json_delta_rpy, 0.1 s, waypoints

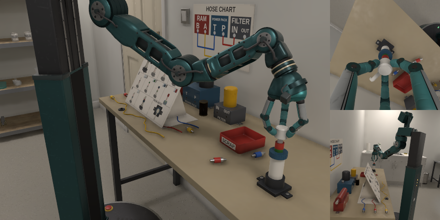R 626 -252 188, 0 0 -100, -70 72 0, 27, tips 0 -22 152, 19 11 151, -18 10 152. Base. Camera 418 -1008 527, -14 92 -36, 99 14 -2

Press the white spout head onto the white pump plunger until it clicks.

{"arm": {"position": {"x": 0.3, "y": 0.9, "z": -19.2}, "rotation": {"roll": 0.2, "pitch": 0.1, "yaw": 0.2}, "grip": 0.08, "thumb": {"thumb_x": 0.0, "thumb_y": 31.5, "thumb_z": -19.5}, "index": {"index_x": -36.5, "index_y": -22.0, "index_z": -29.0}, "middle": {"middle_x": 37.5, "middle_y": -22.5, "middle_z": -31.5}}, "base": {"forward": 0.1, "left": 0.0, "turn_left": 0.0}}
